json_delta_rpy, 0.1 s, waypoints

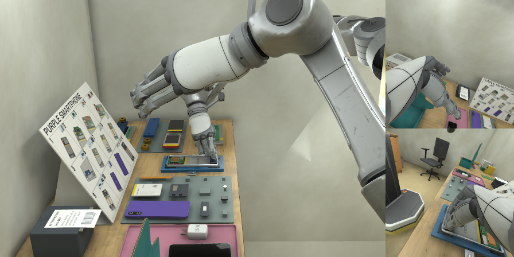R 521 -357 29, -28 12 -95, 10 99 10, 0, tips 18 42 123, 19 61 125, 7 47 73, -10 44 65. L 612 264 442, 33 -71 -62, -89 -45 5, 104, tips 9 10 133, 25 -112 135, 7 -113 135, -11 -113 131. Base. Camera 580 985 653, 1 -93 -36, -100 1 -4

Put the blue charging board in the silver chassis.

{"right": {"position": {"x": -0.4, "y": -1.4, "z": -0.9}, "rotation": {"roll": 0.1, "pitch": -0.1, "yaw": 0.5}, "thumb": {"thumb_x": 0.0, "thumb_y": 4.0, "thumb_z": -1.6}, "index": {"index_x": 0.7, "index_y": -4.2, "index_z": -2.2}, "middle": {"middle_x": -0.1, "middle_y": 0.0, "middle_z": 0.5}, "ring": {"ring_x": 0.0, "ring_y": 0.1, "ring_z": 0.0}}, "left": {"position": {"x": -0.1, "y": 0.5, "z": -0.1}, "rotation": {"roll": 0.0, "pitch": -0.1, "yaw": 0.0}}, "base": {"forward": 0.3, "left": -0.2, "turn_left": 0.1}}
